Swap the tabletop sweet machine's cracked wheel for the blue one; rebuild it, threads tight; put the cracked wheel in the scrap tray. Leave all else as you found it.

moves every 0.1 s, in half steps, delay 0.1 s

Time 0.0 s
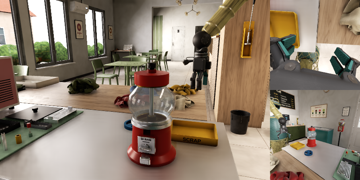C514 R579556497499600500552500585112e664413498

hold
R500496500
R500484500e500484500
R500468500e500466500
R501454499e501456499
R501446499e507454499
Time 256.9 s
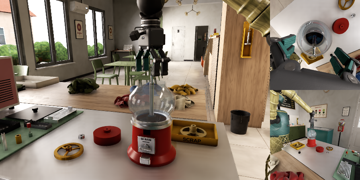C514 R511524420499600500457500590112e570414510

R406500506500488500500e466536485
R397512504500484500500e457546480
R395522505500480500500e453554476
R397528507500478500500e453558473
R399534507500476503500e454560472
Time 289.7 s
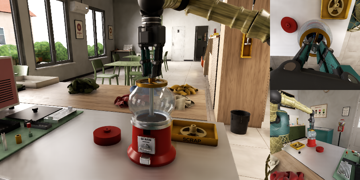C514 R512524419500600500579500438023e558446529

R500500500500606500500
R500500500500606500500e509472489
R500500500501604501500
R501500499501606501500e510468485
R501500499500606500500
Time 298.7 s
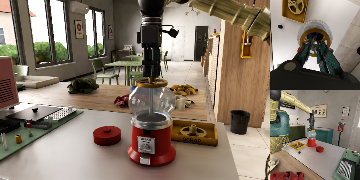C514 R512524419500600500462500408023e561437526

R501500499501606501500e513464482
R501500499501606501500
R501500499500606500500e515462478
R501500499500608500500
R501500499500610500500e516460471
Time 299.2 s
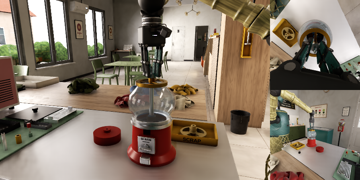C514 R512524419500600500402500482023e565427521

R501500499501610499500
R501500499501612499500e519456465
R501500499501612501500
R501500499501612501500e522452457
R501500499501610499500
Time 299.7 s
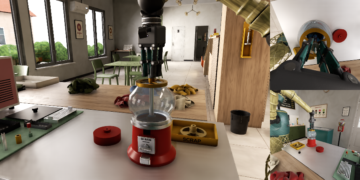C514 R512524419500600500435500576023e570415512

R501500499501610499500e526452448
R501500499503610500500
R501500499503610500500e530450436
R501500499503612500500
R501500499503612500500e533454425
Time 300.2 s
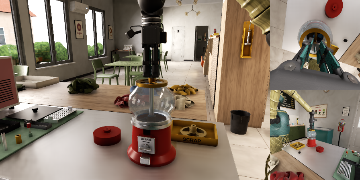C514 R512524419500600499532501595023e577402498

R501500499503610500500
R501500499503610500500e535462418
R501500499503612500500
R501500499503610500500e537470411
R501500499503610500500
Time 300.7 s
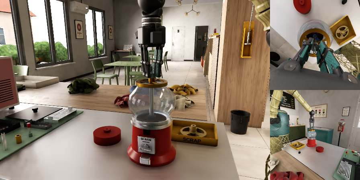C514 R512524419500600500598500520023e587391477

R501500499501610501500e537480405
R501500499501610501500
R501500499503594500500e529492417
R501500499503552500500
hold
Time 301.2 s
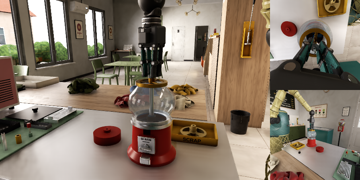C514 R512524419500600500570500429023e596387454

hold
R501500499500498500514e503498489
R501500499500500500500e506498480
Re508500479
R500498500500492500500
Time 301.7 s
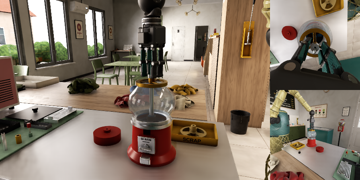C514 R513524419500600500565500424037e597386450

R500498500500452500500
R499500501500410500500
R500500503500392500500
R500500500500390500500e466514592
R501500499500390500500
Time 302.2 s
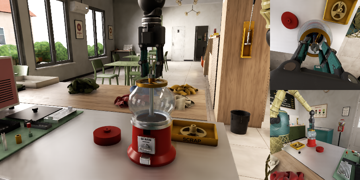C514 R512524419500600500595500469037e593387460

R500500500499390499500
R500500500499388499500e461530589
R500500500500390500500e461536589
R500500500500390500500
R501500499499388499500
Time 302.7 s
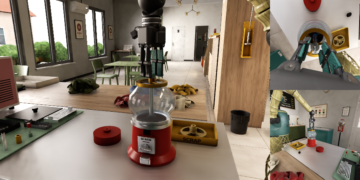C514 R512524419500600500574500567037e583394485

R500500497499390499500e465548574
R501500499500390500500
R500500500500390500500e468550563
R501500499500390500500
R500500500500388500500e470554553
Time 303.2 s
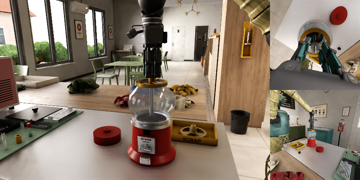C514 R513524419500600500480500598037e575406503

R500500500500388500500
R500500500499390499500e473552545
R501500499500390497500
R501500499500388500500e478548535
R500500497500390500500
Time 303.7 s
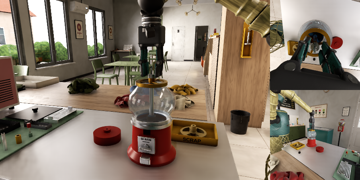C514 R512524419500600500405500532037e567420516

R500500500500392500500e482546528
R500500500500392500500
R500500500499394499500e485540522
R501500499499396499500
R501500499500394500500e487538518
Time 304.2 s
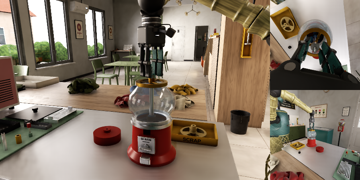C514 R512524419500600500423500436037e563431523

R501500499500394500500
R500500500500394500500e488534514
R499498499500394500500
R501500499500394500500e490532512
R501500499499394499500
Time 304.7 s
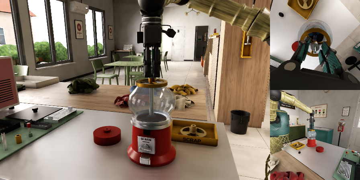C514 R512524420500600500512501401037e560440527

R500502500500398497500e487544515
R500498500500404500500e487544512
R500500500500416500500
R501500499500450500500
R501500499500482500500
